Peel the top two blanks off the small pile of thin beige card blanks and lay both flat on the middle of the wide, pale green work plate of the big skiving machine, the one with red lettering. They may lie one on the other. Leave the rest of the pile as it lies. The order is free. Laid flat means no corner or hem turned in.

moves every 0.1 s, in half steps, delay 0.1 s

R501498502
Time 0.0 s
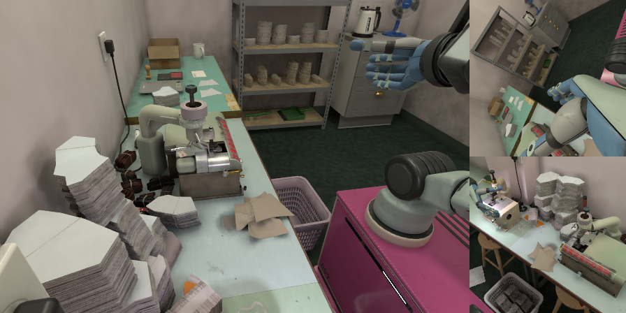C533 R554526368428510569567539564081t513490603i518589604m503590605r489590602l476588586e649578298

Rt500499500i500502500
Rt500493497i500508496m500505498r500502499
Rt498486492i500515491m500512493r500508496l500504497
Rt500483489i500517489m500517489r500515490l499508494
Rt498486489i500515488m500512491r500516489l498514487
Ri500508492m500510492r500510492
Ri500505494r500507494l498511488
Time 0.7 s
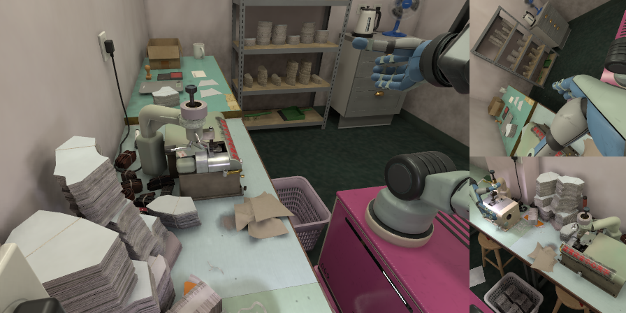C533 R554526368428510569567539564081t512472593i518605596m503605595r489604593l476594581e649578298

Ri500503497
Rt502500500i500499500m500499501r500501500l500501499
R498510504496496495500t503507506i500489508m500490508r500490508l502489510
R492530506490490487500t502511509i500488509m500488509r500488509
R489546508486486481500t501510507i500489508m500487508r500487509l501489509
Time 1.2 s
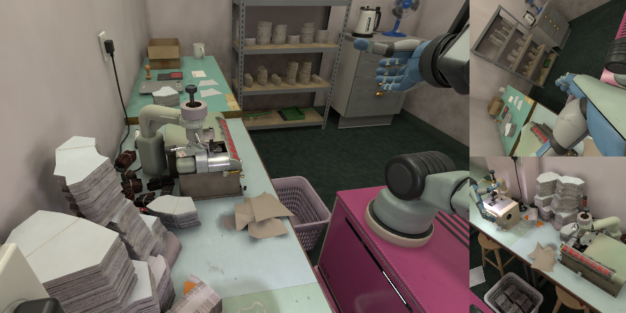C533 R553527368428511568566539564081t512470591i518606593m503608594r489608591l475600576e650578298

R484554509482482476500t500507504i500488507m500487507r500488507l500490507
R483558510482480473500t500505502i500488506m500488505r500488505l500491506
R483560510482480473500t500505503i500489504m500489503r500488503l500491505
R483562510481480474500t500506503i500490502m500490501r500490501l501491504
R480562510480480473500t500507504i500490501m500487501r500488500l500496502
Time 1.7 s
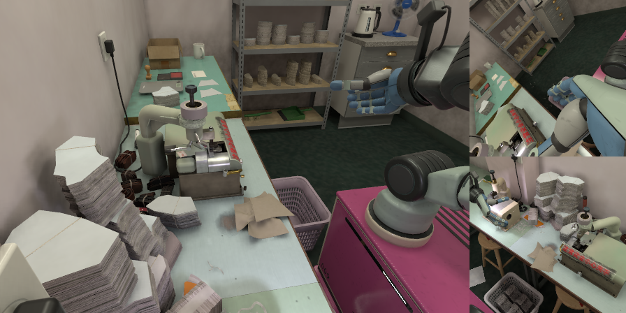C533 R548543369423537552564534569081t513483600i518587604m503587605r489587602l476583589e658568303

R480560510481480472500t500507503m500489500r500490500l500496501e514438539
R481560512482480473500t500511502i500494500m500495500r500495500l500497501e508436541
R481560512481480474500t500511502i500495500m500497500r500497500
R480560510481482474500t500512500m500499500r500499500
R480560510482482473500t500506501i500497500m500497500
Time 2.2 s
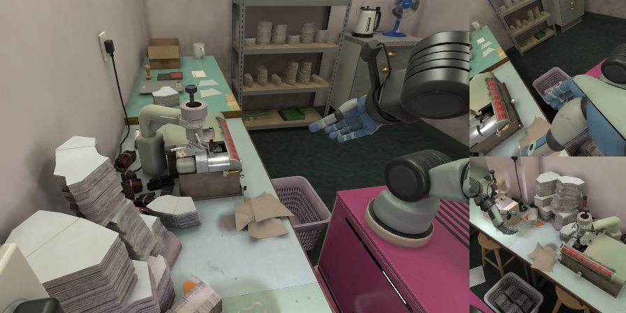C533 R543562371429564529558531575065t513497605i517575605m503574605r489575602l477576591e661552314

R480560510481480474500t501522500i500488499m500493499
R478560511481480474500t500503500i500498500m500499500
R478562511482480473500t501517498i500493500m500497500
R478562511482480473500t499493499i500507500m500504500
R480562510481480474500i500506500
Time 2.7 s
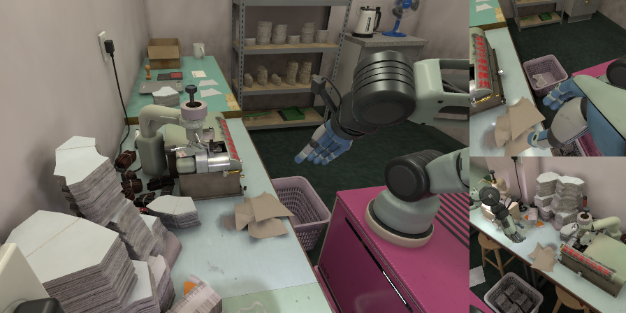C533 R537580373445583505552530580043t513513605i517567605m503570605r489574602l477575592e654536325

R478562511480482473500
R477562510481482474500t500495500
R477562510481480474500
R477564510482480473500
R480556510485482476500
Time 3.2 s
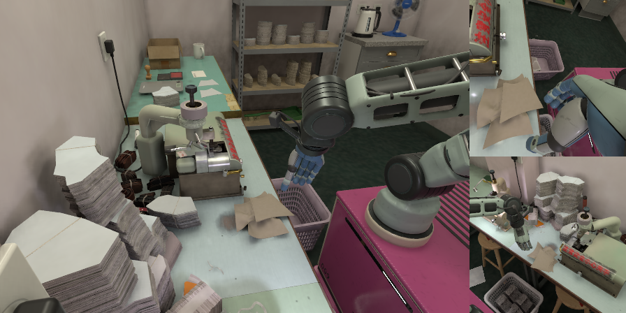C533 R531598374469593481545532583055t512506605i517573605m503573605r489574602l477575592e636521340

R485542506487486482500e439480538
R491526504489492488500e460488527
Re483496510
hold
R503498500
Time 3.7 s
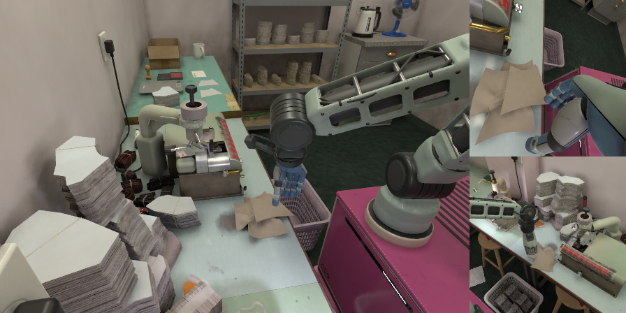C533 R528609375485594469541535584055t512505605i518573605m503573605r489574602l477575592e622517348

hold
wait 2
R503496500
hold
hold
R501502502502500499500t500499500i500501500m500501500r500501500l500501500
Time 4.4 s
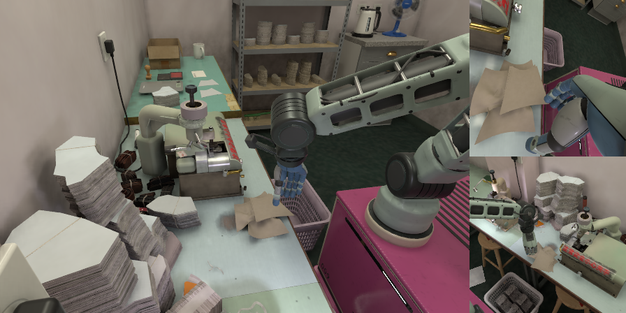C533 R528609375485594469541535584055t512505605i518573605m503573605r489574602l477575592e623517348

R500516507512498496500t500497500i500503500m500503500r500503500l500503499
R500530513523496490500
R498540517528496487500
R496546518530496487500
R498550517532494486500e463564433
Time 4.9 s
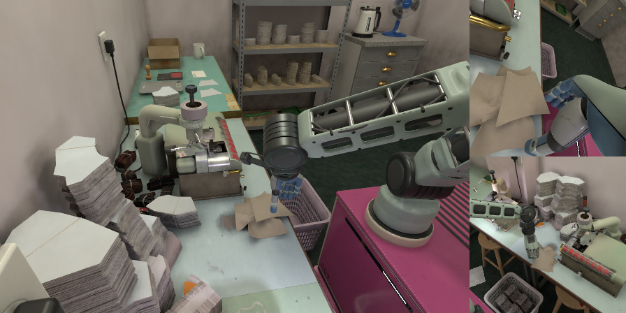C533 R528616379493599485540516590061t512503605i518576605m503576605r489577602l477578591e618524338

R499550516530494487500e463562440
R498546511521498492500
R499540506512500496500
R501532504
R502524503
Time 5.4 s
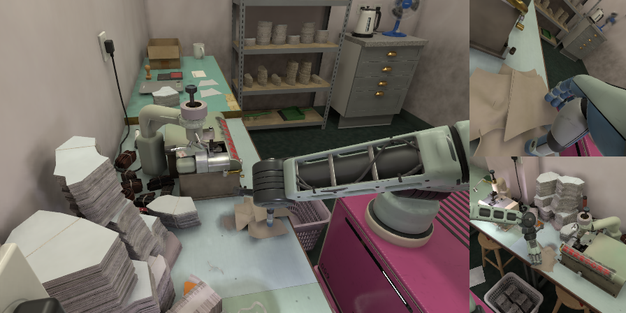C533 R527629382502600505538495592061t512503605i518576605m503576605r489577602l477578591e609539323

R503512500
hold
hold
R495512484t500496500i500505500m500504500r500504500l500503499
R489520468499500498500t501486498i500512499m500514500r500512500l500507497
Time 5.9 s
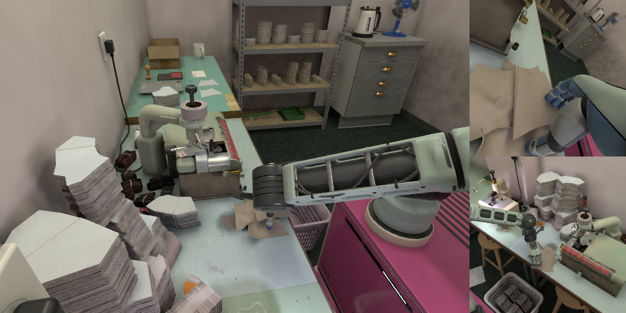C533 R527631382502600505538495592061t512503605i517576605m503576605r489577602l477578591e608541322

R489526466497498500500t501473493i500524493m500524495r500517496l500515491
R490534470497498500500t502463485i501531484m500527489r500522491l499521485e490514490
R495534476500500500500t500466475i501531476m500530479r500519489l497520483
R498526487500500500500t500481477i501522477m501521481
R500516493t501488482i500506493m501511487r500510492
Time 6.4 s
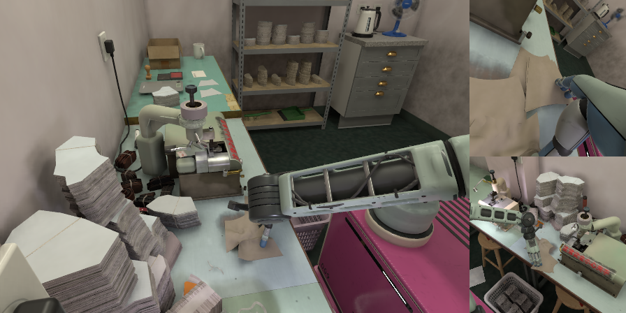C533 R524635375501600501538499593081t511471591i518614589m503615589r490606592l475602574e607542321

R502504499i500496503m500496503r500506495l499502497
R503490500t506492488i500493505m500491508r500505496
R502474499t507492488i500497501m499491508r500501499l500501499
R500448500t508492489r500498502
R501430502t506497498i500498500m500498502e523470520
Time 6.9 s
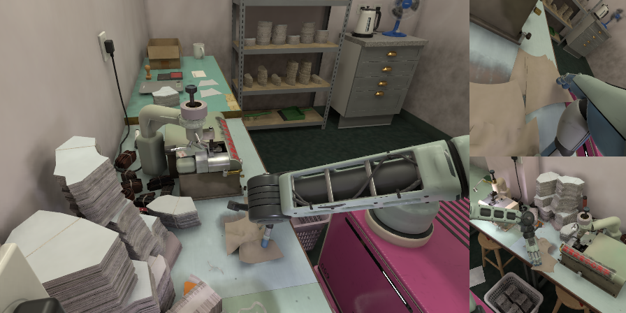C533 R524632374501600502538498593081t509469588i518612589m503612590r489614585l474604571e607542321

R503448500t504499500e516476518
Rt501500501e505492506
Rr500499500
hold
R500496500500498500500t500503504i500496504m500495504r500495504l501496504
R491490494500486500500t500510508i500488509m500487509r500488509l502490511
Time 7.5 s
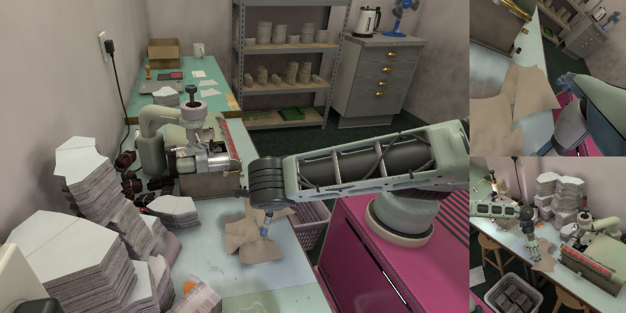C533 R524624374501600502538498593081t513469589i518610590m504611591r489611588l474605570e610538324

R483484488498472501500t500511509i500489509m500487509r500489509
R481484484498464501500t500509506i500488508m500488508r500489508l501491508
R479486486500462500500t500505503i500488507m500488506r500488507l501489508
R479492486500462500500t500504502i500487506m500488504r500487505l501490507e513480518
R479500486498462501500t500505503i500487504m500489503r500487502l500491506
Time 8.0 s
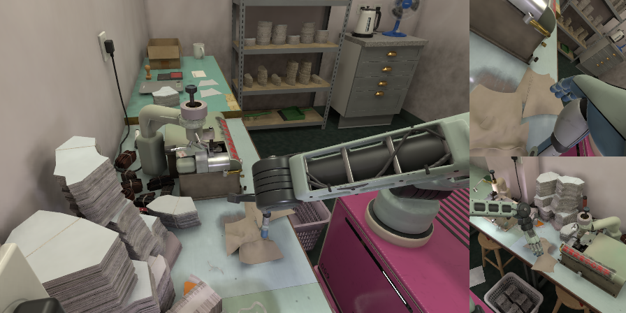C533 R519621371501600502513498599081t513481598i518594602m504593603r490595600l476592583e614535326

R479506486498462501500t500507504i500490502m500493501r500494501l500492504
R478508484498462501500t500507503i500494500m500495500r500495500l500497501
R478510487500464500500t500511503m500496500r500496500l500498501
R479512486500464500500t500508502m500499500l500499501
R484518489498470501500t500522504i500489501m500492500e495490514
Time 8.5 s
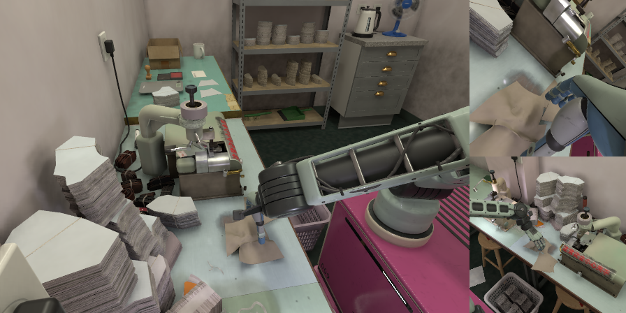C533 R513623367500600501477499597076t513491604i518579605m504581605r490581602l476582589e616531330

R490524493498478501500t500506501i500498500m500499500e492494509
R495528496498488501500t501519500i500491500m500496500
R499528498t500493498i500506499m500502500
R500528500t500497499i500502500m500499500
R501524502500500500500t500490499i500507500m500502500
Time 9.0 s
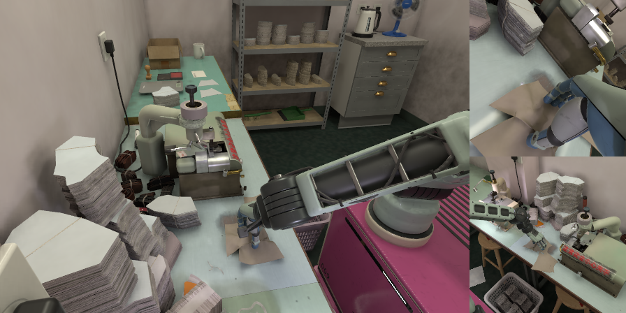C533 R510630364500600501460499592052t513509606i518572606m504577605r490580602l477580590e614531330

R501514502i500504500m500502500
R504514499t500496499i500505499m500504500
R504514499t500496499
Rt501495499i500505499m500504500
R505514496t501492499i500505500m500508501r500502500l500502499
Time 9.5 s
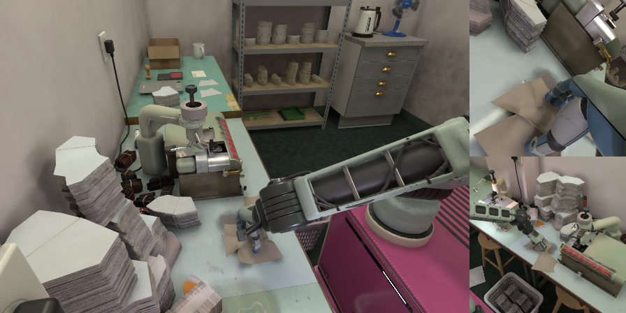C533 R509632364500600500460500592063t512503605i518579605m504577604r490580602l477580590e612532329

R511518482t501482497i500510499m499518500r500510500l500507496
R518524467503500500500t501471491i500522492m499529494r500517496l500513492
R519534466t501461480i500529482m499535486r500521491l499520485
R517540472500500500500t502459469i500520485m500541474r500519488l497520483e501516482
R510528483t502479475
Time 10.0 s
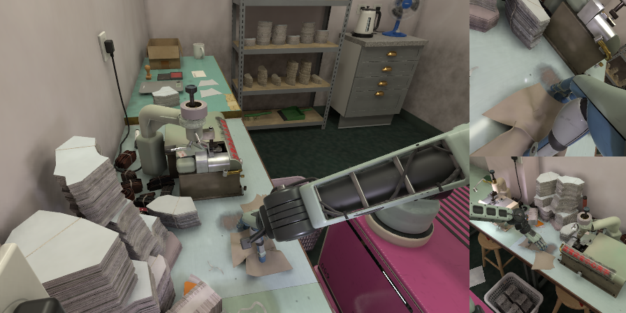C533 R512633360500600500460500592081t511480599i518603597m503601600r490597598l477591583e615534327

R505512494t500489483m500507492r500506494
R505508496500500500500t503490485i500498500m500492506r500505495l499503497
R504504499t505490485m500488509r500504496
R504490499t507490486i500498502m500491507r500501500
R504472499t509489486i500498502r500499502
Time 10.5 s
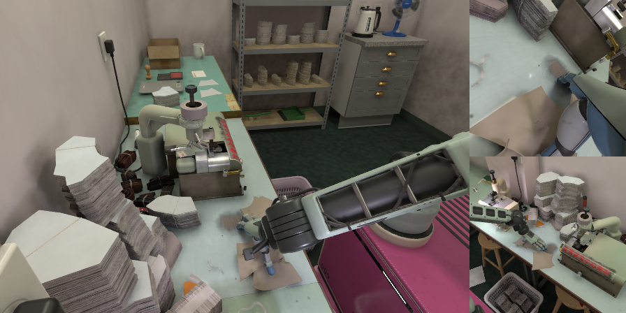C533 R513636357501600499461501592081t507469587i518611588m503615587r489612586l474605571e614534327

R503446500i500499501
R501430502t505496497m500499501r500499501
R501452502t502499500
R501482502t500500501
hold
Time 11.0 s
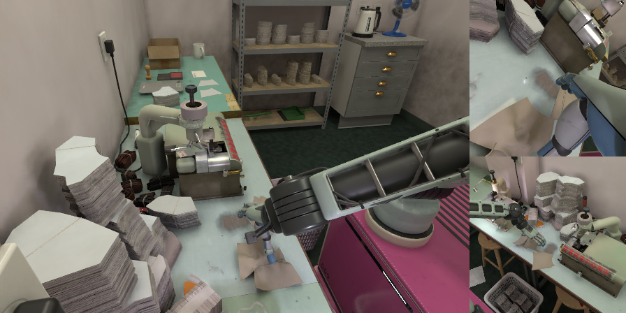C533 R513624357500600500460500592081t514468588i518610590m503611591r490611588l474605571e619530331

Rl500501499
R502496503498502501500t500503504i500496504m500496504r500495504l502496505
R504490512491512502500t500510508i500488509m500488509r500487509l502490511e494482522
R507482522483522500500t500511508i500487509m500487509r500487509l502489510e489472536
R510478530478528501500t500509506i500486509m500487508r500488508l501489509e492472539
R511480532478528501500t500505504i500488507m500488507r500489507l500490507e493472540
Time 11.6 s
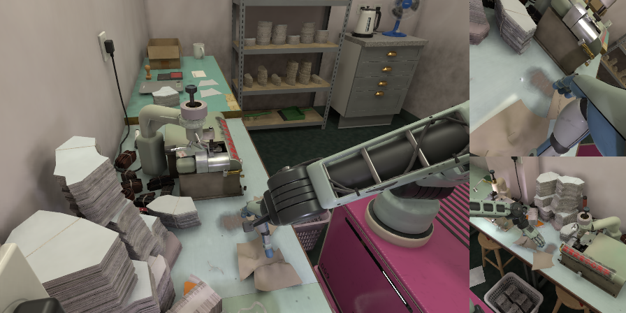C533 R513622359499600493469506595081t513476595i518600598m503601599r490601596l476596580e618527335

R508482531480528503500t500504502i500487505m500488504r500489505l500490507e493472540
R508486531480528503500t500504502i500487503m500488502r500488502l500492505
R510490530477530502500t500506503i500491501m500488500r500489500l501494503
R510494530477530502500t500508504i500488500m500488500r500488500l501492503
R510498530478528501500t500509504i500489500m500488500r500488500l500491503
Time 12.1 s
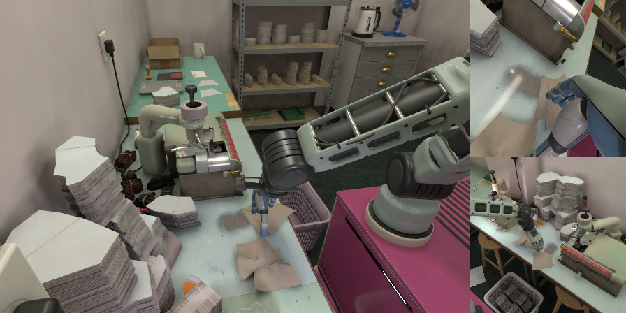C533 R515618367493596474495526596081t513485601i517580606m503582605r490582602l477582589e616519345

R510502530480528503500t500512502i500490500m500493500r500489500l500490502
R510504530480530503500t500510501i500496500m500495500r500495500
R510506530478530501500t500512500i500498500m500496500r500497500
R510506530477528502500t500511500m500497500e489480546
R512506529478528504500t500502500i500499500m500499500e492480546
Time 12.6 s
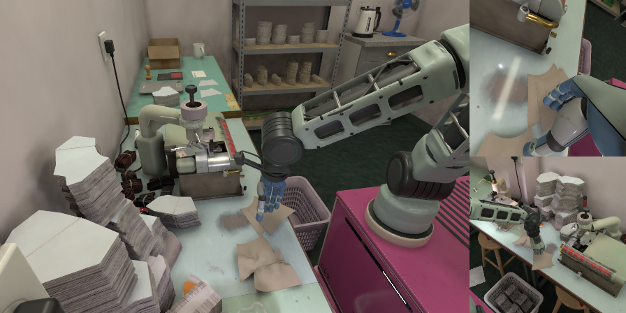C533 R517619375481589458521545587055t513501605i517568606m503569605r490569602l477570592e613515354

R512504529478528501500t501511500i500493499m500496499e493484540
R512506529478528501500t500503500i500499500m500499500e490486537
R509512526481526502500t500504500i500502500m500501500e488490531
R508520521486522501500
R507528512491512502500
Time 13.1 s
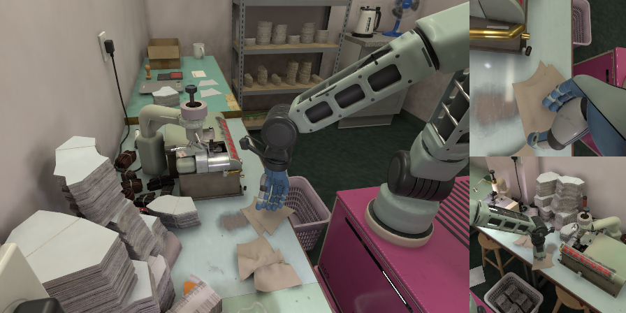C533 R519622382467579448540562568043t513511605i517566605m503567605r490568602l477570592e611511365

R502530506497506502500
R501516514500512500500
R502504526500522500500
R500502523500528500500m500502501
R499500516500530500500m500503501e496506485
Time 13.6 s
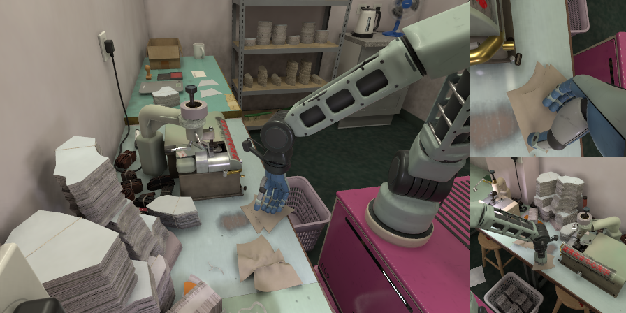C533 R520627387459576450549565559042t513511605i517565605m503565605r490568602l477570592e607512364

R499500508500530500500i501504500m500504501e499506486
R498500507500530500500i501505500
R498500507501530502500m500505501
R498496504501528502500i501505501
R498478501500518500500m500505501
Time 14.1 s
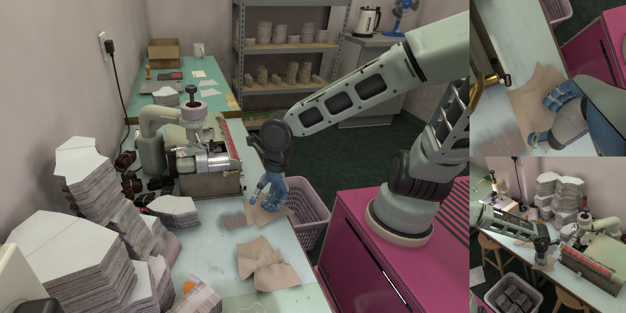C533 R518627390447577464564564543042t513511605i518566605m503566605r490568602l477570592e607514358

R500460493500508500500
R502458463500508500500i500499500m500500499e540496490
R505466429500514500500m500498500e544506469
R505474409501520502500i499498500m500498500e545518449
R503480400501522502500
